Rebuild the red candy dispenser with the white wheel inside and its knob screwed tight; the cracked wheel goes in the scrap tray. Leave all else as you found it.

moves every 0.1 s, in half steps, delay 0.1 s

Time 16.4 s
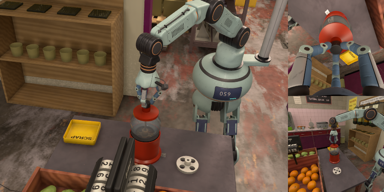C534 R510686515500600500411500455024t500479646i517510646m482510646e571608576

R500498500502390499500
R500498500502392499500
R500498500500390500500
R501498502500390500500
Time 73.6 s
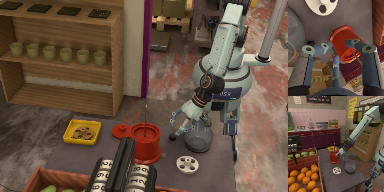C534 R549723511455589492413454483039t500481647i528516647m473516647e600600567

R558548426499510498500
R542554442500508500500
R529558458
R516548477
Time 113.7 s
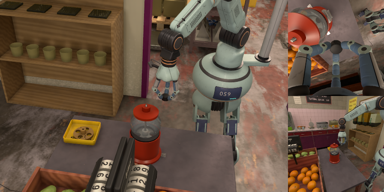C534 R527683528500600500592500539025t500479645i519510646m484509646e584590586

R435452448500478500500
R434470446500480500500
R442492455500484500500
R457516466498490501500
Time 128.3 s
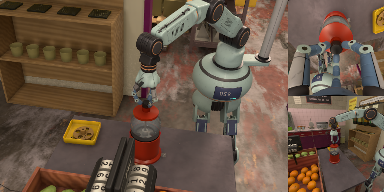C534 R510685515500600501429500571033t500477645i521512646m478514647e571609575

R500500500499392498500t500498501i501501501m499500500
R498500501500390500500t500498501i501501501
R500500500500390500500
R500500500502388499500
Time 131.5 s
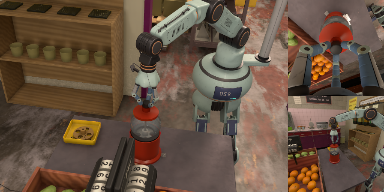C534 R510686515500600500600500504026t500478646i519510647m482511646e571608575

R500500500500610500500i483491491m516491492
R500500500500610500500m515491492
R500500500498612501500
R500500500498612501500
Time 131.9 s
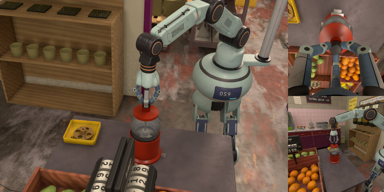C534 R510686515500600500571500429025t500479646i518510646m482511646e571608576

R500500500500610500500
R500500500500612500500
R500500500500610500500
R500500500500610500500
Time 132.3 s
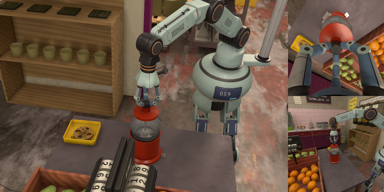C534 R510686515500600500495500400025t500479646i518510646m482510646e571608576

R500500500500610500500
R500500500500612500500
R500500500500610500500
R500500500500610500500
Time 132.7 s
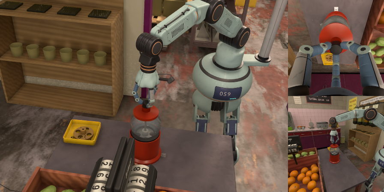C534 R510686515500600500423500436025t500479646i518510646m482510646e571609575

R500500500501610502500
R500500500501612502500
R500500500498610501500
R500500500498610501500
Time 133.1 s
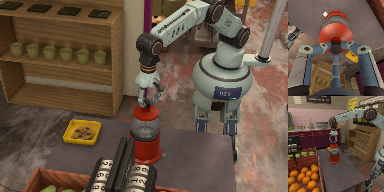C534 R510686515500600501401500514025t500479646i518510646m482510646e571609575

R500500500500612500500
R500500500500612500500
R500500500498610501500
R500500500498610501500
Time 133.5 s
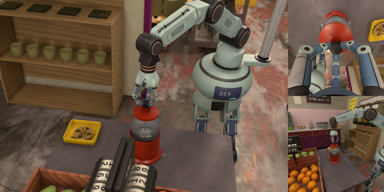C534 R510686515500600500443500582025t500479646i518510646m482510646e571609575

R500500500500612500500
R502500499500610500500
R502500499501610502500
R500500500501604502500
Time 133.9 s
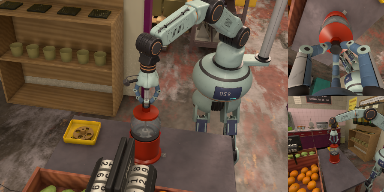C534 R510686515500600500523500597025t500479646i518510646m482510646e571609575

R500500500500564500500
hold
hold
hold
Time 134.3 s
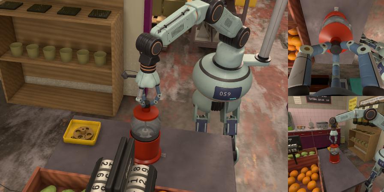C534 R510686515501600500559499581025t500479646i518510646m482510646e571609575

R500500500500494500500t500506498i491496497m507496497
R500500500500488500500t500501500i499500500m501500500
R500500500500476500500t500498500i502501500m498501500
R500500500500462500500t500496500i504501500m497502500
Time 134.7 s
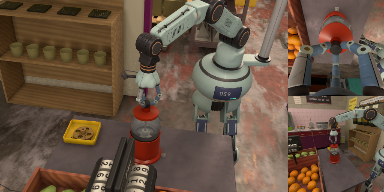C534 R510686515501600500553499585027t500478647i519511647m481511646e571609575

R500502500500440500500
R500500500500418500500
R500500500500402500500i502501500
R500500500500394500500t500499500m499501500
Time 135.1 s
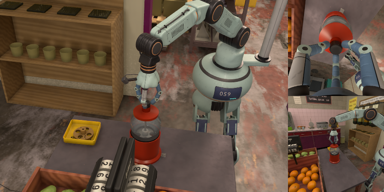C534 R510686515500600500505500600033t500475646i522512647m479512646e571609575

R500500500500390500500i501501500
R500500500499388498500i500501500
R500500500501388497500i500501500
R500500500500390500500m499500501
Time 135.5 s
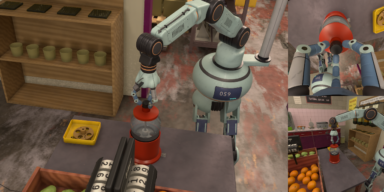C534 R510686515500600500430500571036t500474646i523513647m478513646e571609575

R500500500500390500500
R500500500500390500500
R500500500500392500500
R500500500502390499500
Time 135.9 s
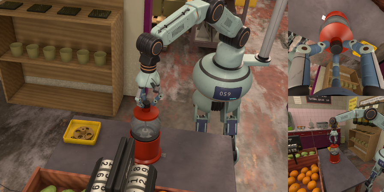C534 R510686515500600500400500497036t500474646i523513647m477513647e571608576

R500500500502390499500
R499500498500390500500
R500500500500388500500
R500500500502390499500
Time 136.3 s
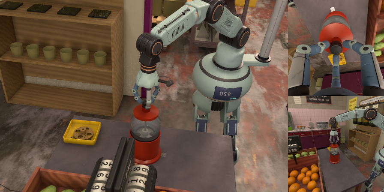C534 R510686515500600500435500424036t500474646i523513647m477513647e571608575

R500500500502390499500
R500500500499390498500
R500500500499390498500
R500500500500390500500
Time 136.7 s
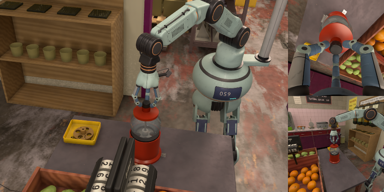C534 R510686515500600500513500401036t500474646i523513647m477513647e571608576

R500500500500390500500
R500500500502390499500
R500500500502390499500
R502500499500390500500
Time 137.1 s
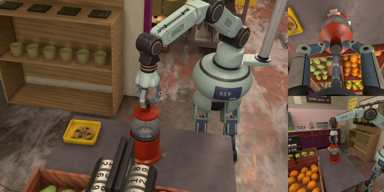C534 R510686515501600500581500442036t500474646i523513647m477513647e570609575

R500500500500390500500
R500500500500390500500
R500500500500390500500
R500500500500398500500
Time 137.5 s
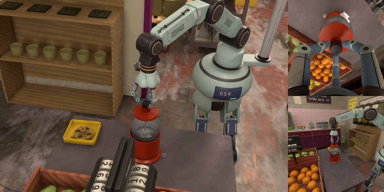C534 R510686515500600500598500521036t500474646i523513647m477513647e571609575

R500500500500436500500
R500500500500478500500
hold
hold
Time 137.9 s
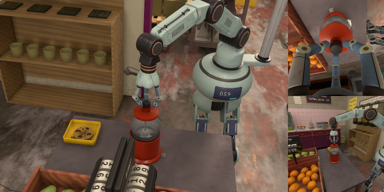C534 R510686515500600500582500557036t500474646i523513647m477513647e571609575

R500500500500506500500t500505500i495497500m505497500
R500500500500514500500
R500500500500524500500m505497500
R500500500500538500500t500499500m506497500
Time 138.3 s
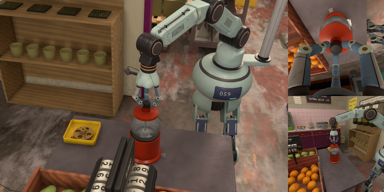C534 R510686515500600500586500551029t500477647i520511647m480511647e571609575

R500500500500560500500t500503499i495498498m505497498
R500500500500582500500t500511496i485492493m514492493
R498500501500596500500t500518492i478488487m520488487
R498500501500606500500t500520490i475486484m524486484
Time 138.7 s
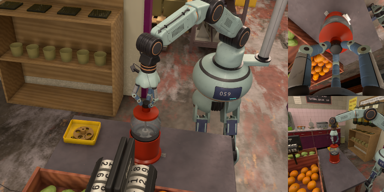C534 R510686515500600500600500503026t500479646i519510647m482510647e571609575

R501500502500610500500i476487485
R501500502501610502500t500518491m523486485
R501498502501610502500
R501498502498610501500i477486486
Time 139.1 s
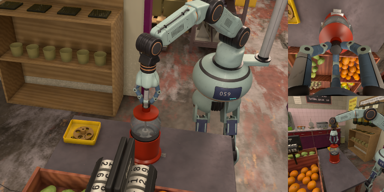C534 R510686515500600501570500429024t500480646i518510646m482510647e571609575

R500498500498610501500
R500498500500610500500
R501500502500608500500
R501500502500610500500
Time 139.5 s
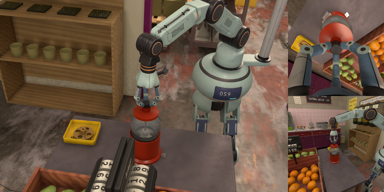C534 R510686515500600500495500400024t500480646i517510646m483510647e571609575

R501498502500610500500
R500498500500610500500
R500498500501610502500
R503498501501608502500
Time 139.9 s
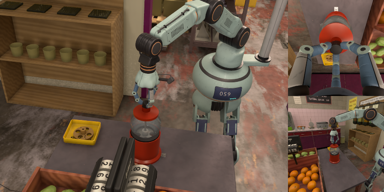C534 R510686515501600500423501436024t500479646i518510646m483510647e570609575

R503498501498610501500
R500500500498610501500
R500500500500610500500
R502498499500610500500
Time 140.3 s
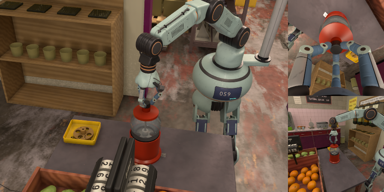C534 R510686515500600500401500514024t500480646i518510646m483510647e571609575

R502500499501610502500
R502500499501610502500
R500500500500612500500i476488486m522484484
R500500500500610500500
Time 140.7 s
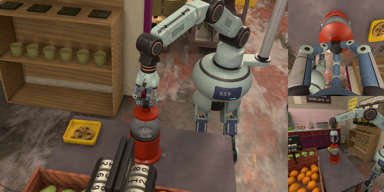C534 R510686515500600500444500583024t500480646i520507646m484512646e571609575

R500498500501610502500i474493486m520481485
R500498500501606502500i472496487m517478485
R498498501500582500500i471498487m515475486
R500500500500488500500i470501487m513472485
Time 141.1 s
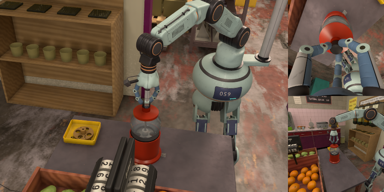C534 R510686515500600500517500598024t500480645i521502645m489517645e571609575

Ri471504488m513470485
Ri472504488m514470484
hold
R506500501i473503488m516470483
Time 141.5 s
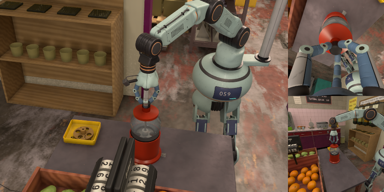C534 R510686515500600500505500600023t500480645i518504645m484515646e571609575

Rt500514493i478501491m515475487
Rt500506498i492499498m507492497
R506498501t500499500i501500500m499501500
R504496499t500497500i502502500m497502500
R504494499t500496500i503504500m495502500
R503482501t500484500i513512500m484505500
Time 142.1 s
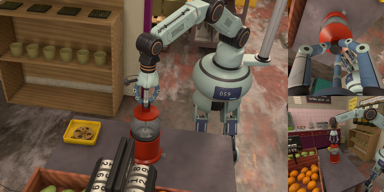C534 R510686515500600500505500600029t500477646i522504646m483517647e571608575

R501464502t500481501i520517499m481506500
R502438503i516516500
R503416505t500492500i507509500m491502500
R511412512
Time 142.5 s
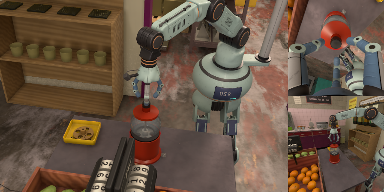C534 R511675515500600500505500600067t500459647i538520646m465522647e572606577

R518424519
R520450522
R520476522
R512494514
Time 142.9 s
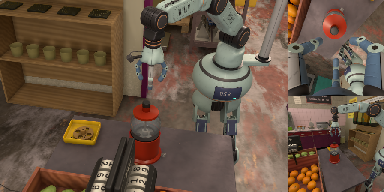C534 R514661520500600500505500600070t500457646i538522646m463522647e576598581

hold
R500502500
hold
hold
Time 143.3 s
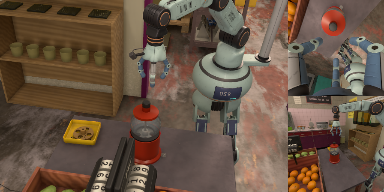C534 R515661521500600500505500600070t500457646i538522646m463522647e577597582

hold
hold
hold
hold
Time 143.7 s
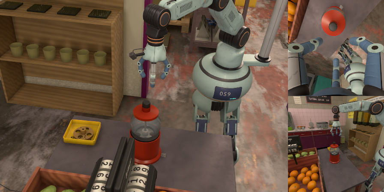C534 R515661521500600500505500600070t500457646i538522646m463522647e577597582

hold
hold
hold
hold
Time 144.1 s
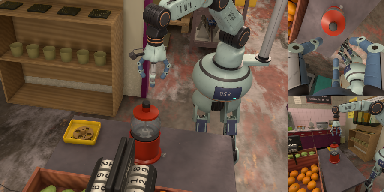C534 R515661521500600500505500600070t500457646i538522646m463522647e577597582

done
